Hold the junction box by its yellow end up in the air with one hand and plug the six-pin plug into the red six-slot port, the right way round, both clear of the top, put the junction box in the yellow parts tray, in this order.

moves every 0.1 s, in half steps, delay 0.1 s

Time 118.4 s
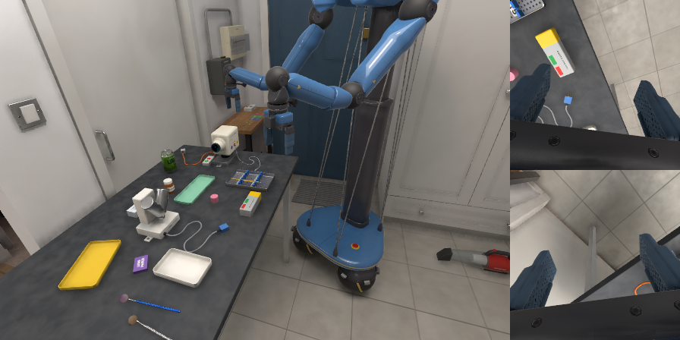C529 R455618659500600500561500421094e527574628 L511596462500600500561500421094e580562495

hold
R516502485500506500500 L519506490497496503500
R540508464500512500500 L547516474494492509500
R565514446500520500500 L576526459491488510500
R580516433500526500500 L595532449489486510497
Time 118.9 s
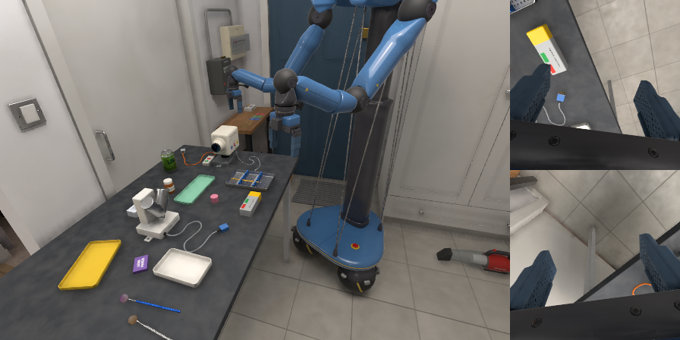C529 R463620652500600500554500416094e535580623 L520599457495600496565500424094e589569495

R586518426500528500500 L606534445490484508500
R586518426500528502500 L606534445493482502500
R582520423500528502500 L605536449497482497500
R577522422498528500493 L605536449499484494500
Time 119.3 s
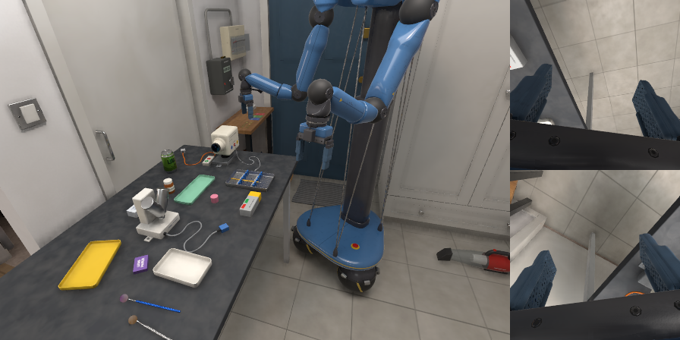C529 R480623638498600501537501407094e550586615 L541606447493599490574499432091e603578497

R574522417499528498500 L605536449499484494500
R571522412499528498486 L605536449501482494497
R565522409499528498500 L605536447499482496500
R562520406499528498484 L605534447496484499500
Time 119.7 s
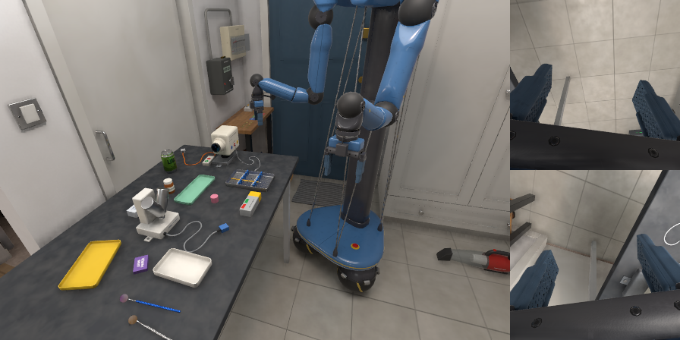C529 R496628619499600501516501401081e570589608 L564614435498599490582496442091e615582497

R558520405498526500500 L605534449496484501500
R556522404498526500492 L605534449496482501495
R557522403498528500500 L603536449494482501500
R555522402498528500496 L601534448493484502500
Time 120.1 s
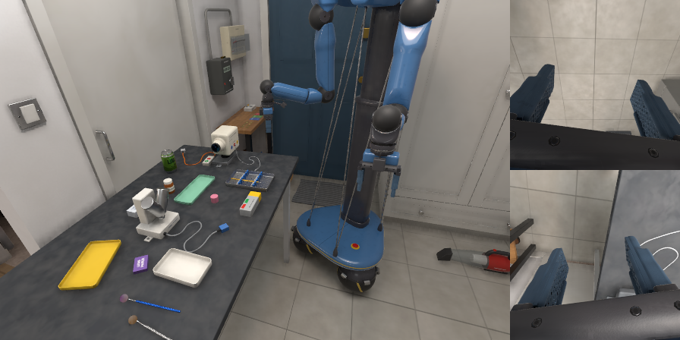C529 R510633595500600501492501400065e587588611 L591623422498599486589495455086e627585499

R551522399498528500500 L603534447493484502500
R547522398498528500500 L603536447493484502500
R540522394498528500500 L603536447495484503500
R535520391498528500500 L603534447495482503497
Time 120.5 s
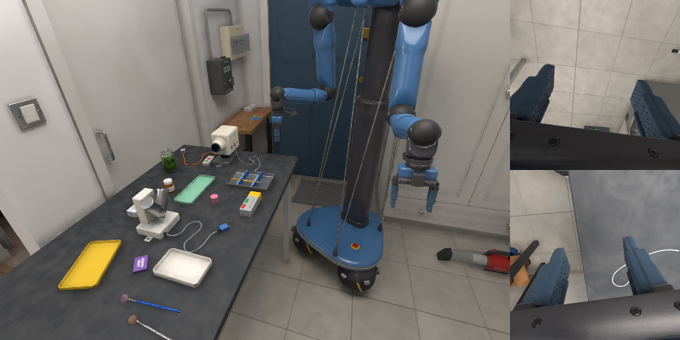C529 R520637576500600501473501404061e589587616 L611630412498598482594496465086e632586499

R529520390498528500500 L604534445493482502500
R525522387498528500497 L604534445493484502500
R523520386498528500500 L603534447493484502500
R521518386498528500500 L604534445493484502500
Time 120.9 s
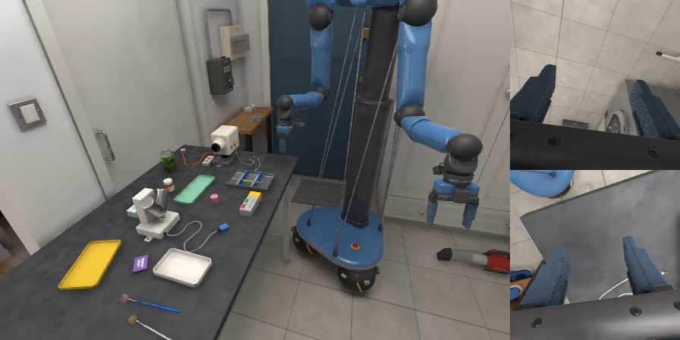C529 R527642552500600501453501412061e579589615 L634638401497598478597498478083e637585494

R519518396498526500500 L595532449495484503500
R518516410498522500500 L580526458495486503500
R511508439498514500500 L554516472495492503497
R502502474 L521504489
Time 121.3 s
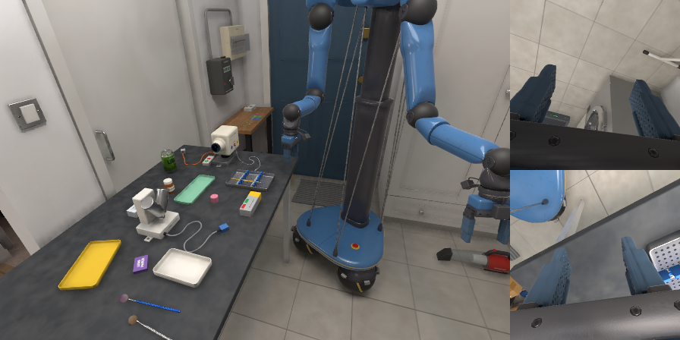C529 R531645531500600501438501422058e570589603 L654645391497597475599500488083e643581485

hold
R498500501498500500500 L498496501
hold
hold
